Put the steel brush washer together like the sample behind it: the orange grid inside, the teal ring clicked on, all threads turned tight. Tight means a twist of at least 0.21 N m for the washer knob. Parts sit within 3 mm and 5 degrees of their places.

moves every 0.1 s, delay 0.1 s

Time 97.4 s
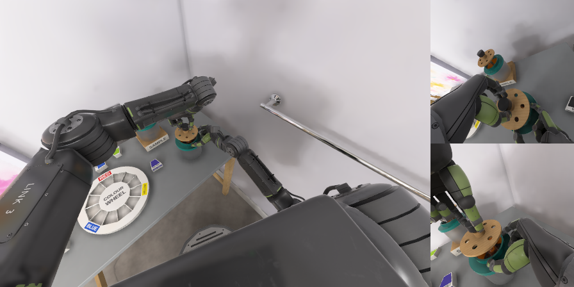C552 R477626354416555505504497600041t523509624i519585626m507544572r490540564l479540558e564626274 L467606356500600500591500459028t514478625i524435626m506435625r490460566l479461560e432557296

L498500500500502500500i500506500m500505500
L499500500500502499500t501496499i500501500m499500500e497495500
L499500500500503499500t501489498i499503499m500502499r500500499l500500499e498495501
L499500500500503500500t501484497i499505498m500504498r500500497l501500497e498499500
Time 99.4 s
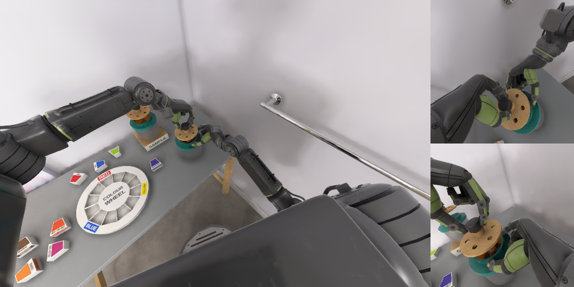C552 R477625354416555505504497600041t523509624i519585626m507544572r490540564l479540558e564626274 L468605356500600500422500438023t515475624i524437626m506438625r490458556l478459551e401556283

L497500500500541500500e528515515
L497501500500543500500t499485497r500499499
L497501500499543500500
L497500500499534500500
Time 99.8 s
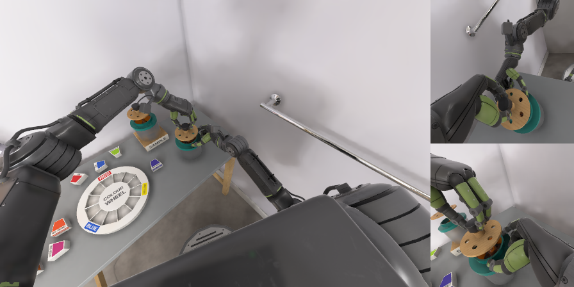C552 R477626354416555505504497600041t523509624i519585626m507544572r490540564l479540558e564626274 L468606356500600501400500495023t515475624i524437626m506437625r490457556l478459551e412562289

L497500500499517500500
hold
hold
L497501501500499501500t499489498i499508498m500506498
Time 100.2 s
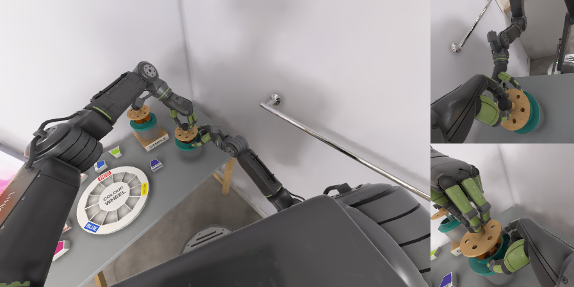C552 R477626354416555505504497600041t523509624i519585626m507544572r490540564l479540558e563626274 L468606355501600500402501518023t515475625i524437626m506437626r490457556l478459551e422560293

L497501501500497501500t500496499i500503499m500502499
L497500501500495500500t500501500i500499500m500499500
L497501501499491500500t500503500i500497500m500497500
L498501501499476500500t500505500i499495500m500496500
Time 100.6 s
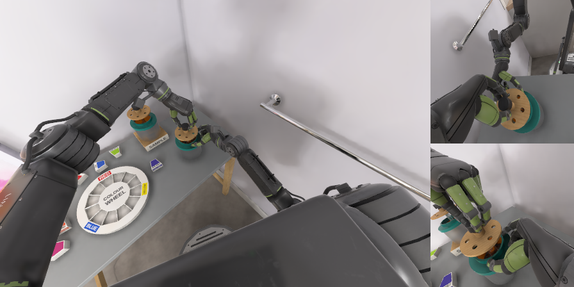C552 R477626354416555505504497600041t523509624i519585626m507544572r490540564l479540558e564626274 L468606355500600501401500513026t515476625i524435626m507435626r490457556l478459551e421561293

L498501501500461500500t500506500i499491499m500492499r500502504l500500503e458503482
L498500500500456500500t500502499i499493499m500493499r500501504l500501503
L499499500500456499500t500499500i500497500m500496500r500502507l501502506
L500499500500457499500l500501504
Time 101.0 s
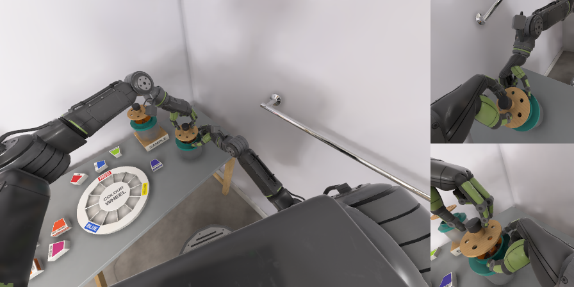C552 R477626354417555505504497600041t523509624i519585626m507544572r490540564l479540558e564626274 L468606356499600500412500452038t515480624i523426625m507427625r490459560l478460554e404561285

L500500500500459499500i500501500r500500504l500500503
L500500501500460499500r500500502l500500502
L499500501500460499500r500500502
L499499501500459500500r500500502
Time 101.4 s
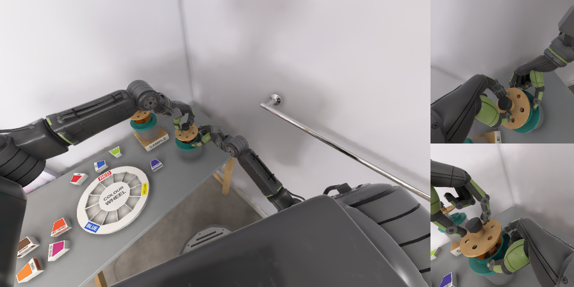C552 R477626354416555505504497600041t523509624i519585626m507544572r490540564l479540558e564626274 L468606356500600500448500415037t515479625i523427625m507427626r490459564l478460558e400557283

L499500501500457500500r500500502l500500501
L499500502500452500500
L499500501500447500500
L499499501500445500500l501500501
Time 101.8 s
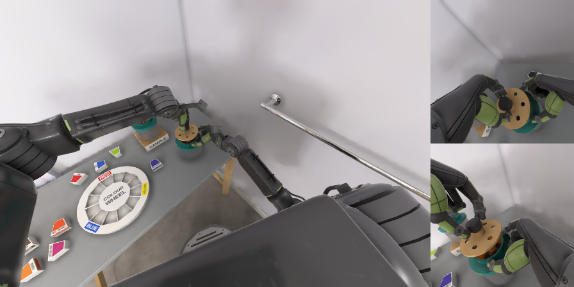C552 R477626354417555505504497600041t523509624i519585626m507544572r490540564l479540558e564626274 L467606356500600500523500403037t515479625i523427625m507427626r490459566l478460559e409556288

L499499501500445500500
L499500500499445500500e549501517
L499501499499446500500e550497514
L499500499499464500500
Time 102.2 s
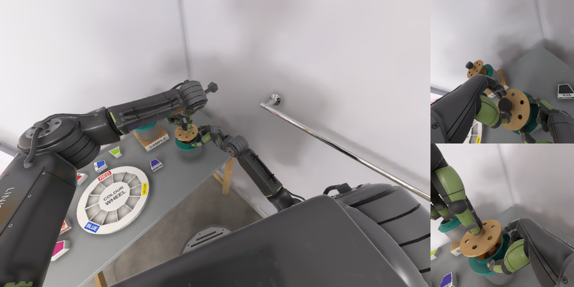C552 R477626354416555505504497600041t523509624i519585626m507544572r490540564l479540558e564626274 L467606356501600501586500450037t514479625i523427625m507427626r490459566l479460560e429556295

L499500499500485500500
hold
hold
L499500501499501500500t501495500i500504500m500504500
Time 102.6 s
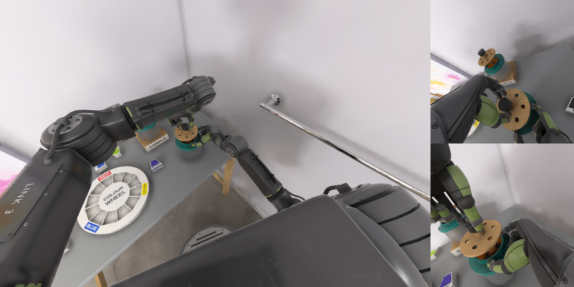C552 R477626354416555505504497600041t523509624i519585626m507544572r490540564l479540558e564626274 L467606355500600501592500461037t514479625i523427625m507427626r490459566l479460560e432557296

L499500501499502500500t501494500i500505500m500506500
L499500501500503500500t501497500i500505500
L498500501500503500500t500500499i500505500m500506500
L498500501500502500500i500505500m500506500
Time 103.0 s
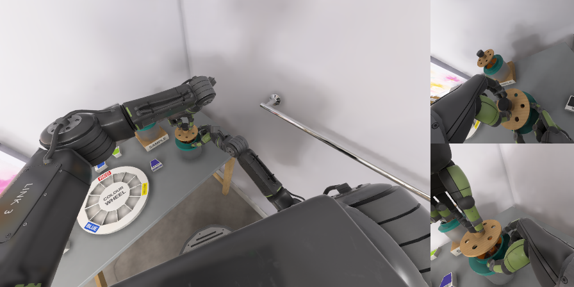C552 R477626354416555505504497600041t523509624i519585626m507544572r490540564l479540558e564626274 L467606356500600500591500458029t515477625i523432625m507433626r490459566l479460560e432556296

L498500500500502500500i500505500m500506500
L499500500500502500500i500505500m500501500
L499500500500503500500t500496500i500501500m500502499
L500500500500505500500t501490499i500503499m499504498r500500498l500500499
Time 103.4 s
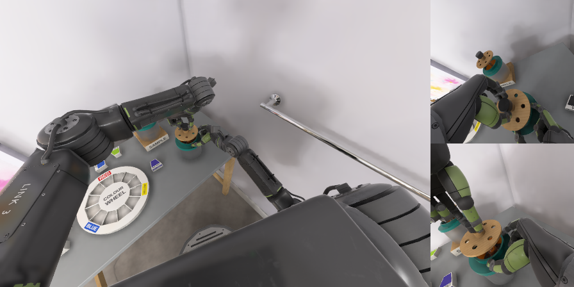C552 R477626354416555505504497600041t523509624i519585626m507544572r490540564l479540558e564626274 L467606356500600501589500455027t515478624i524437626m507436626r490459566l479460560e430556295

L500500500500507500500t501486497i499505498m499507497r500500497l500500497
L499500501499512499500i499506498
L499500501499520499500t500487497i499508498m500509497r500500497
L499500501500536500500r500500497l501500498e466495490
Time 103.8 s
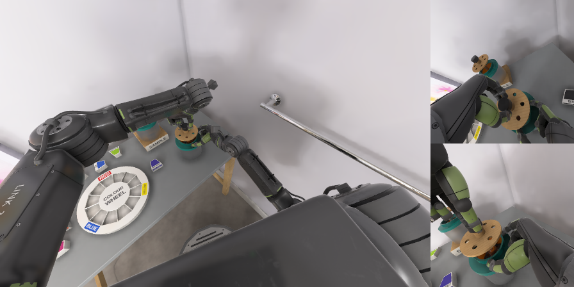C552 R477626354416555505504497600041t523509624i519585626m507544572r490540564l479540558e564626274 L467606356500600500582500443024t516476624i523437625m506437625r490459564l479460557e428556295

L499500501500551500500t499487497l501499498
L499500500500557499500t499489498i499505499m500507498r500500497l501499498e451495480
L499500500500558499500t499487497i499506498l500500498
L499500499500553500500t499485497i499507498m500508497r500500497l500500498
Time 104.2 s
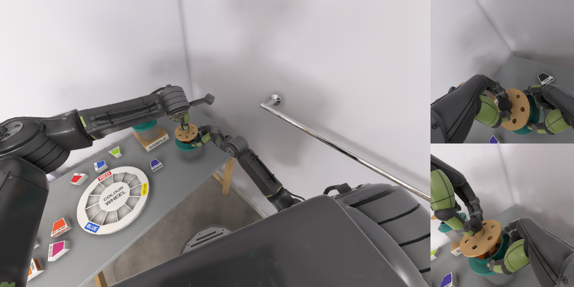C552 R477626354416555505504497600041t523509624i519585626m507544572r490540564l479540558e564626274 L467606356500600500521500402024t516476624i524437626m506437626r490459560l479460555e411554289

L499501500500547500500l500500498e477496486
L499501500499543499500t498486496m500509496r500499498l500499498
L498500500499540499500r499499498
L498500500499539499500
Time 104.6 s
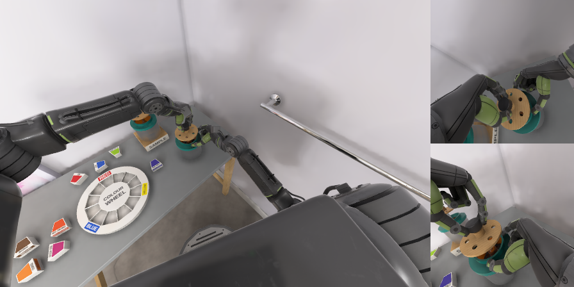C552 R477626354416555505504497600041t523509624i519585626m507544572r490540564l479540558e564626274 L468606356500600500447500415023t516475624i524437626m507437626r490459557l479459552e400554283

L498501500499538499500
L498500500499539500500i498508497r500499499l500499499
L498500500500540500500
L497500500499541500500t497486497r500498499
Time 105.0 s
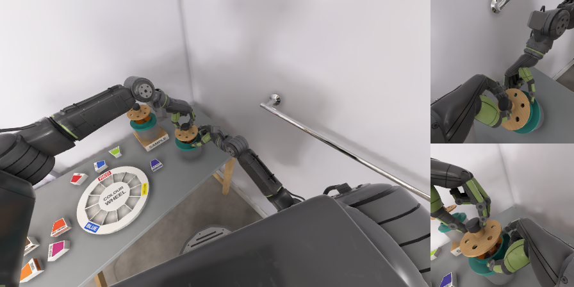C552 R477626354416555505504497600041t523509624i519585626m507544572r490540564l479540558e564626274 L468606356500600501413500451023t516475624i524437626m507437626r490458556l478458551e403559284

L497500500499543500500
L497500500499543500500
L497500500499532500500
L497500500499515500500
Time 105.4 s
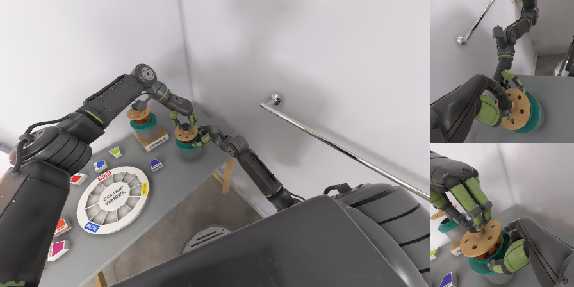C552 R477626354416555505504497600041t523509624i519585626m507544572r490540564l479540558e564626274 L468606356500600501401500511023t516475624i524436625m507436626r490457556l478458551e417561291

hold
hold
Lt497488497
Lt498494499i499504499m500505499
L497500501499498500500t500501500i500499500m500499500
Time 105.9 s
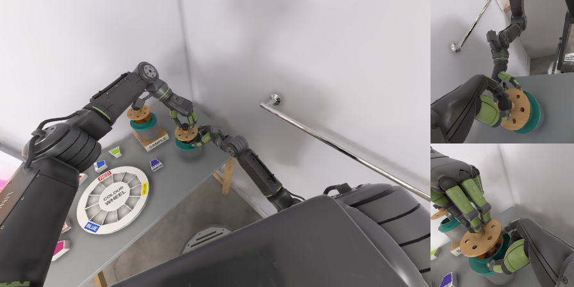C552 R477626354416555505504497600041t523509624i519585626m507544572r490540564l479540558e564626274 L468606355501600501402500518024t516475624i524436625m507436626r490457556l478458551e422560293

L497500501499495500500t500502500i500498500m500498500
L498500500499490500500t500504500i500496500m500496500
L498501501499475501500t500506500i500493500m500492499r500502502l500501502
L498501501499459500500t500502500i499493500m499492499r500501504l500501503e458502482
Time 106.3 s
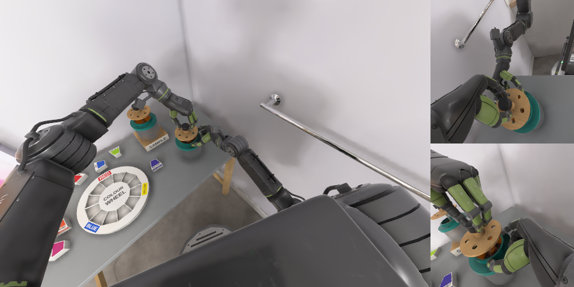C552 R477626354416555505504497600041t523509624i519585626m507544572r490540564l479540558e564626274 L468606356500600501400500506030t516478624i524432626m507432626r490457556l478458551e419561292

L498500500500454499500i500496500m499496499r500502507l501502506
L499499499500456499500t499499500l500501503
L500500500500458499500t499499500i500501500r500500504
L500500501500460499500m500501500r500500502l500500502
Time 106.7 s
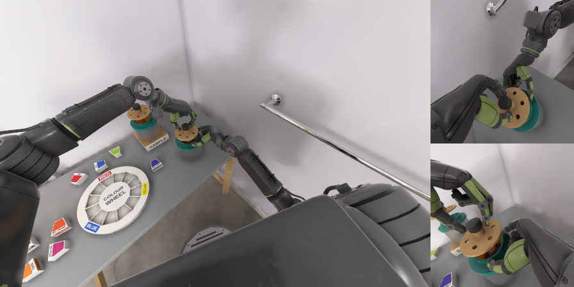C552 R477626354417555505504497600041t523509624i519585626m507544572r490540564l479540558e564626274 L468606356500600500422500438037t515479624i524427626m506427625r490459563l478460556e402559283

L500500501500460499500r500500502e494490497
L499499501500459500500r500500502
L499499501500458500500r500500502l500500502
L499500501500456500500r500501501
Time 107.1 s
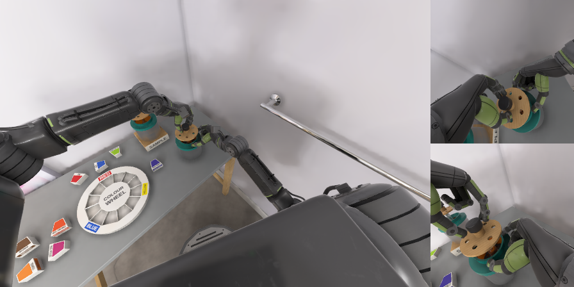C552 R477626354417555505504497600041t523509624i519585626m507544572r490540564l479540558e564626274 L467607356500600500463500407036t515479624i524428626m506427625r490459565l478460558e400556283

L499500501500452499500
L499500501500448500500l501501501e532498518
L499500501500445500500
L499500501500445500500
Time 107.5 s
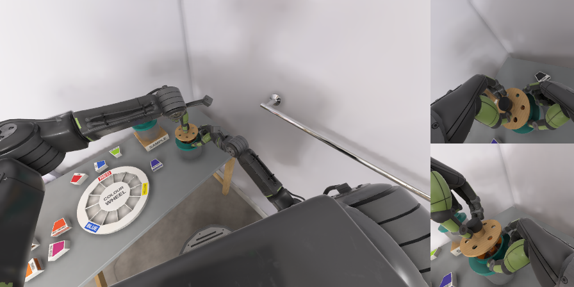C552 R477626354416555505504497600041t523509624i519585626m507544572r490540564l479540558e564626274 L467606356500600501534500406036t515479624i524428626m506427625r490460566l478460559e409555288

L499500500499445500500e551503518
L499500500499448500500
L499500499499465500500
L499500499499486500500
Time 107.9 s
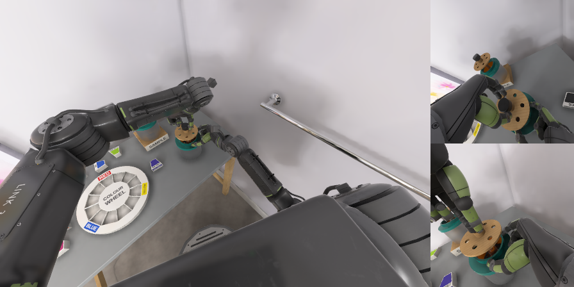C552 R477626354416555505504497600041t523509624i519585626m507544572r490540564l479540558e563626274 L467606356501600501591500459036t515479624i524428626m506427625r490460566l479461560e431556296

hold
L498500500
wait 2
L499501500500501500500i500506500m500505500
L499501501500502500500
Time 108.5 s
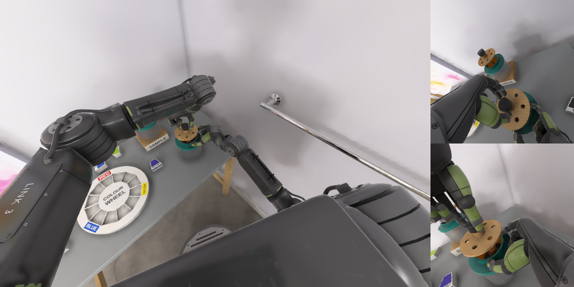C552 R477626354416555505504497600041t523509624i519585626m507544572r490540564l479540558e564626274 L467606356500600500592500461036t515479624i524428626m506427625r490460566l479461560e432556296

L498500501500502500500i500506500m500505500
L498500500500502500500i500506500m500505500
L499500500500503500500i500506500m500505500
Li500507500m500505500
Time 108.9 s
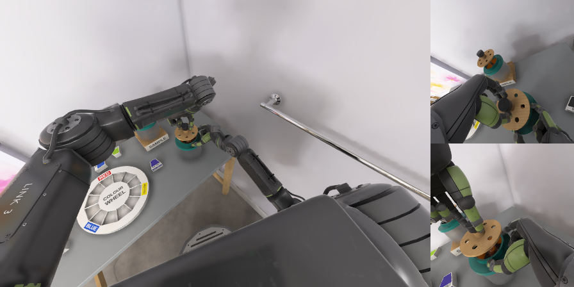C552 R477626354416555505504497600041t523509624i519585626m507544572r490540564l479540558e564626274 L467606356500600501591500459030t515479624i524435626m506433625r490460566l479461560e431556296

L499500501499502500500i500502499m500505500
L499500500499503500500m500505500
L499500500500505500500t500496500i500505499m500501500
L499500500500507500500t501491498i499508498m500502498r500499499l500500499
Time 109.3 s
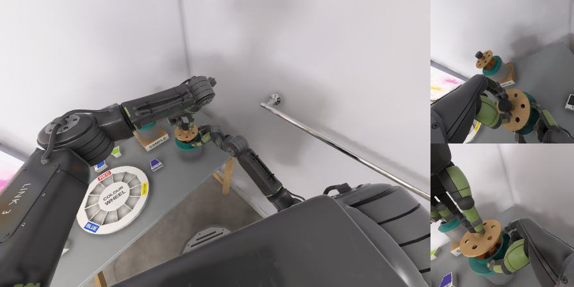C552 R477626354416555505504497600041t523509624i519585626m507544572r490540564l479540558e564626274 L467606356500600500589500455027t515480625i524438626m506438626r490460566l479461560e431556296

L500500500500513499500t501487498i499509498m500503498r500500497l500500497
L500500501500521499500m500504498l501500497
L499500501500536500500t500490498r500500497e466493490
L499500501500550500500t501490498r500500497l501499498
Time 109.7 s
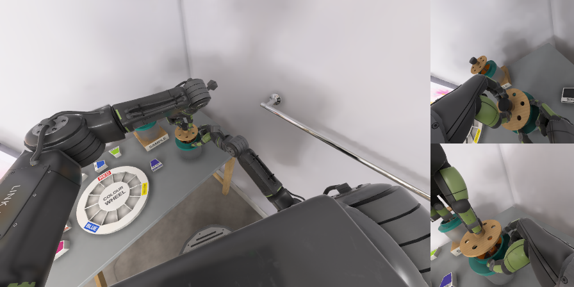C552 R477626354416555505504497600041t523509624i519585626m507544572r490540564l479540558e564626274 L467606356500600500579500438024t515478624i525439626m506438625r490460563l479461557e425556294

L500500500500557499500l500500498
L500501500500558499500t501488497i498509497m500504498r500500497l500500498e457500479
L499501499500553500500t501487497i498510497m500505498r500500497l500500498
L499500499500547500500t501486497i498511497m500506498l500499498e478495487
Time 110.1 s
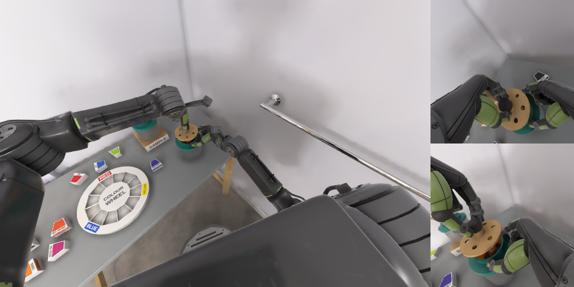C552 R477626354416555505504497600041t523509624i519585626m507544572r490540564l479540558e564626274 L468607356500600500511500401024t515477624i525439626m506439625r490460561l479461555e407555287

L499500499499543499500r500499498l500499498
L498500499499541499500i497512496r500499498l500499498
L498501499500539500500m499507497
L498501499500538500500
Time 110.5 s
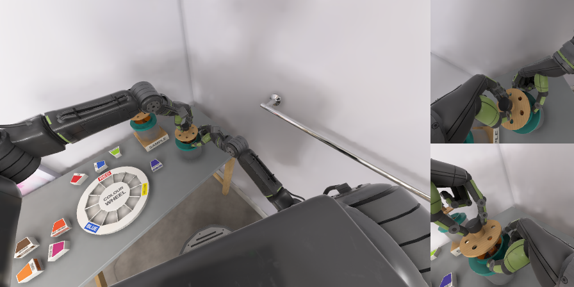C552 R477626354416555505504497600041t523508624i519584626m507544572r490540564l479540558e564626273 L468606356500600501441500419023t516476624i524438627m507438625r490459557l479459552e400556282

L498500500499539500500r499499499l500499499
L497500500499540500500
L497500499499541500500
L497500499499542500500t499487497r500498499
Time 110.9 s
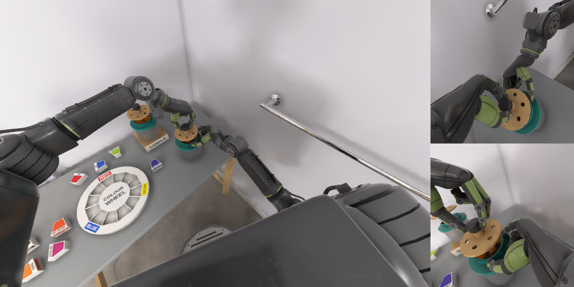C552 R477626354416555505504497600041t523509624i519585626m507544572r490540564l479540558e564626274 L468607356500600501409500458023t516476624i524438626m506438625r490459556l478458551e405560285

L496500500499543500500
L496500500499533500500
L496500500499515501500
L496500500
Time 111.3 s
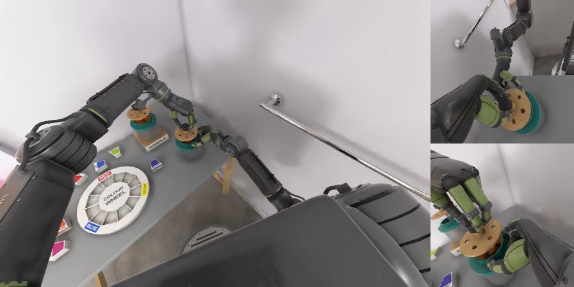C552 R477626354416555505504497600041t523509624i519585626m507544572r490540564l479540558e563626274 L468607356501600501401501515023t516476624i524437626m506438625r490457556l478458551e421561293

hold
Lt499488497
Lt499494499i499506499m500503499
L496500500499498500500t500501500i500499500m500499500
L496500500499496500500t500502500i500498500m500498500
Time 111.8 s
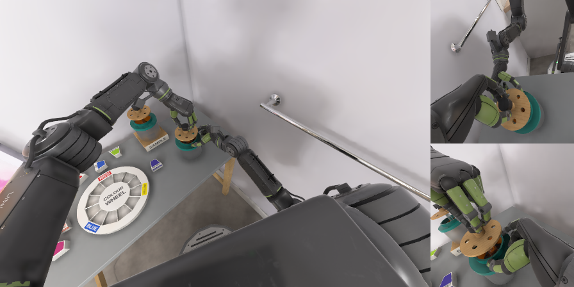C552 R477626354416555505504497600041t523509624i519585626m507544572r490540564l479540558e563626274 L468607355500600501402500518023t515476624i524437626m506438625r490457556l478458551e422560293

L497500500499494500500t500504500i500496500m500496500
L497501501499482500500t500507500i499489499m500491500r500502502l500501502
L498501501499465501500t500502500i499490498m500491499r500501504l500501503e461500483
L498500500499455500500t500499500i500495499m500494500r500503505l501502506
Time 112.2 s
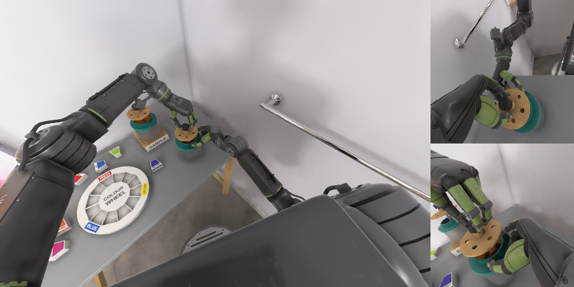C552 R477626354416555505504497600041t523509624i519585626m507544572r490540564l479540558e564626273 L468607356500600501400500505033t515480624i524431627m506433626r490457556l478458551e417561291

L499499500500456499500m501499500r500501506l500501504
L500500500500460499500i500502500l500500503e474487485
L500500500500461499500i500502500r500500504l500500502
L500500501500462499500r500500502e490476495
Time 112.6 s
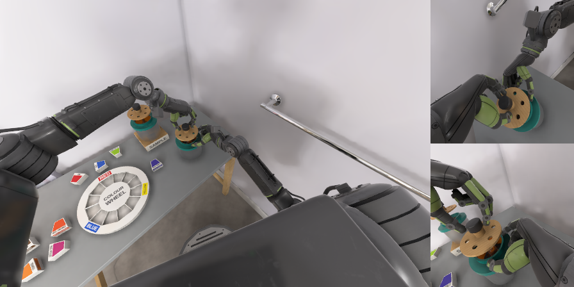C552 R477626354416555505504497600041t523509624i519585626m507544572r490540564l479540558e564626274 L467607356500600500421500439037t515479624i524427625m507427625r490460563l478460557e401556283

L499499501500462499500r500500502
L499499501500462500500l501500501
L499500501500459500500r500500501
L499500501500456500500r500500501
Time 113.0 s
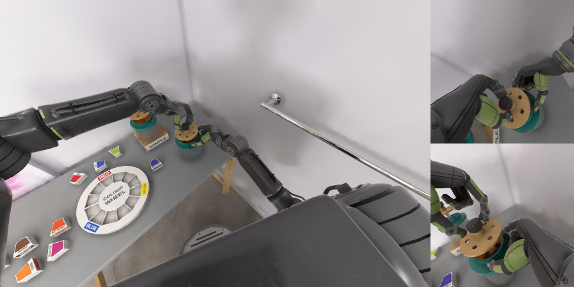C552 R477625354416555505504497600041t523509624i519585626m507544572r490540564l479540558e564626274 L467606356500600500459500409036t515479624i524428625m507428625r490460565l478460558e401549283

L499500501500452500500l500501501e524495514
L499500501500446500500
L499499502500443500500e545499521
L499500501500441500500
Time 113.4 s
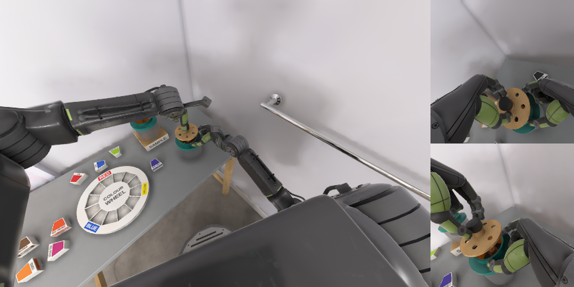C552 R477626354417555505504497600041t523509624i519585626m507544572r490540564l479540558e564626274 L467606356500600500539500408036t515479624i524428625m507428625r490460566l479461559e416547291

L499500500500441500500
L499500499499441500500e555510513
L499500499499452500500t500498500
L499500499499475500500
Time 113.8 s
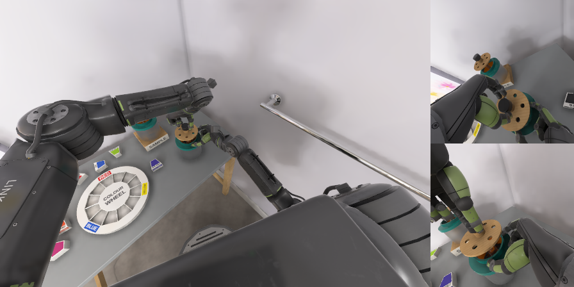C552 R477626354416555505504497600041t523509624i519585626m507544572r490540564l479540558e564626274 L467606356500600501592500461037t515480624i524428625m507428625r490460566l478461559e432550296

L499501499499493500500t500499500
hold
hold
hold
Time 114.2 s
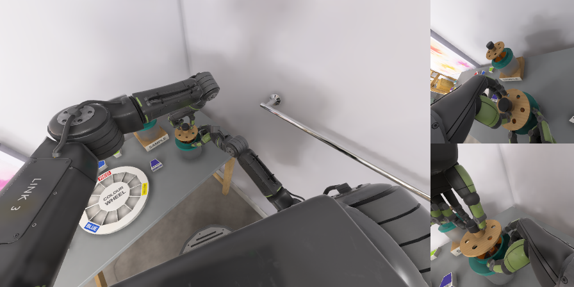C552 R477626354416555505504497600041t523509624i519585626m507544572r490540564l479540558e564626274 L467606356500600500598500482036t515479624i524428625m507428625r490460566l478461559e439552297

L499500500500501499500t500495500i500505500m500505500
L499500500500502499500
L499500501500502500500t500498500i500505500m500505500
L499500501500502500500t500501500i500506500m500505500
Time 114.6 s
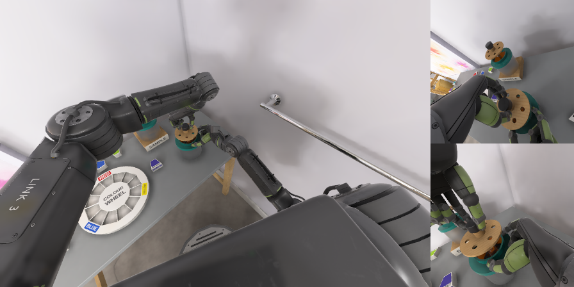C552 R477626354416555505504497600041t523509624i519585626m507544572r490540564l479540558e564626274 L467606355500600500598500480030t515477625i524432626m507432625r490460566l478461559e438552297

L499500501500502500500i500505500m500505500
L498500500500503500500i500506500m500505500
L499500500500503500500t500498500i500502500m500501500
L500500501500503500500t501482496i499508498m499507497r500500498l500500499
